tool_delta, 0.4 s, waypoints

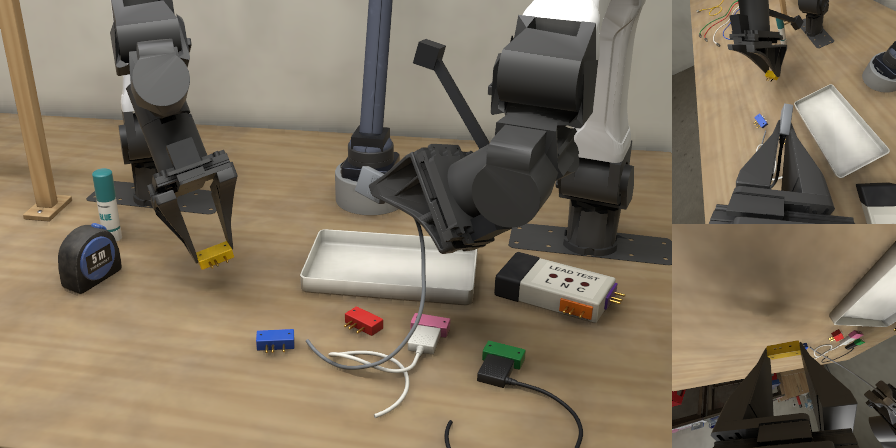R -155 493 884, 34 83 -44, 91 -18 37, 39. L 38 385 809, -70 61 37, 65 33 69, 10. Camera 554, -1 47 88, 100 2 0

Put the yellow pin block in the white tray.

R462542485458517517495 L500500500500500500495
